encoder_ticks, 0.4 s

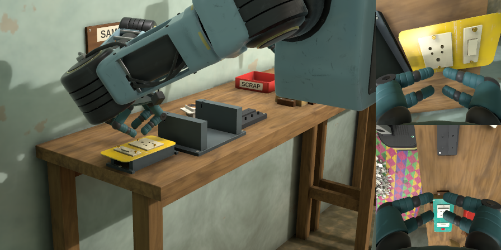R joints 104 91 -105 108 -90 89 -163, 397 -430 143, 0 0 -100, 100 0 0, 14, tips 19 -15 109, 19 15 109, -19 15 109, -19 -15 110. L joints 58 21 -69 91 -125 94 139, 489 62 39, 11 -2 -99, 23 97 0, 13, tips 19 14 109, 19 -15 109, -19 -14 109, -19 15 109. Torso joints 673. Base. Camera -311 898 434, 59 -75 -31, -79 -62 0
3227,3079,857,3274,1026,3057,195,14,19,-15,109,19,15,109,-19,15,109,-19,-15,110,2714,2284,1258,3080,628,3122,3627,13,19,14,109,19,-15,109,-19,-14,109,-19,15,109,673,0,0,2048

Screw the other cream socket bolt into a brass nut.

3227,3078,857,3274,1026,3057,195,13,19,-15,109,19,15,109,-19,16,109,-19,-15,110,2677,2266,1293,3070,568,3172,3975,13,19,14,109,19,-15,109,-19,-14,109,-19,15,109,673,0,0,2048
